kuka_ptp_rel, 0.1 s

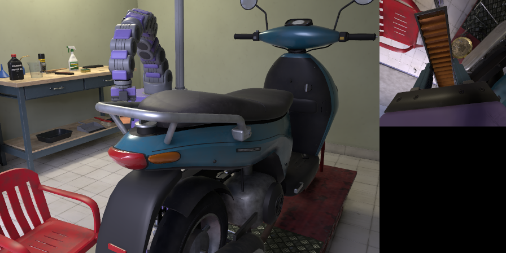R joints 35 15 -11 16 17 22 -20, 580 -215 977, 0 0 -100, 10 100 0, 49. Torso joints 74. Base. Camera 1909 -271 1306, -94 23 -27, 24 97 0

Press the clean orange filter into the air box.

GRIP(39.8)
